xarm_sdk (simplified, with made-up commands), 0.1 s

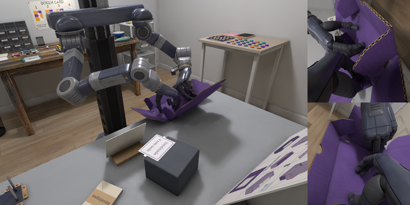R 535 7 17, 1 1 -100, 25 97 1, 50, tips 15 14 123, 24 80 125, 6 79 125, -9 41 64, -21 40 58. L 565 126 37, 70 11 -70, -16 99 0, 0, tips 11 -38 123, 24 -51 125, 6 -51 125, -10 -41 57, -22 -41 52. Base. Camera 1104 -466 473, -71 50 -50, 60 80 -5
right.set_servo_cartesian([534.6, 7.3, 16.6, 179.6, 0.5, 165.5])
right.set_gripper_position(441)
right.move_thumb(15.3, 14.4, 123.4)
right.move_index(24.4, 79.7, 124.8)
right.move_middle(6.2, 78.6, 124.8)
right.move_ring(-9.5, 40.5, 64.2)
right.move_little(-21.4, 39.6, 57.9)
left.set_servo_cartesian([565.3, 125.6, 36.9, 179.8, 45.5, -171.2])
left.set_gripper_position(0)
left.move_thumb(10.7, -38.1, 123.3)
left.move_index(23.9, -50.6, 125.4)
left.move_middle(6.4, -51.4, 124.7)
left.move_ring(-9.6, -40.9, 57.1)
left.move_little(-21.7, -40.9, 51.7)
base.move(0.0, 0.0, 0.0)

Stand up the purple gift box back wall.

right.set_servo_cartesian([534.5, 4.7, -4.5, 179.4, 0.1, 165.5])
right.set_gripper_position(443)
right.move_thumb(15.4, 14.8, 124.4)
right.move_index(24.0, 78.6, 125.2)
right.move_middle(6.0, 79.6, 125.6)
right.move_ring(-9.5, 40.5, 64.4)
right.move_little(-21.2, 39.7, 58.0)
left.set_servo_cartesian([561.7, 124.4, 22.5, 180.6, 44.4, -168.8])
left.move_thumb(19.5, -52.0, 119.4)
left.move_index(21.8, -41.5, 122.4)
left.move_middle(5.6, -46.9, 122.0)
left.move_ring(-9.7, -41.9, 56.3)
left.move_little(-21.4, -40.9, 51.5)
